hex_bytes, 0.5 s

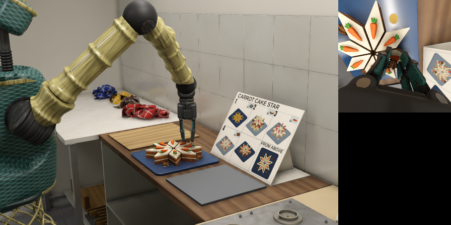R 60 581 1839, 0 100 -1, 100 0 -2, 25. Base. Camera 677, -1 25 97, 100 4 0

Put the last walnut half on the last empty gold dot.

CD570D804804814B27CAA800800800
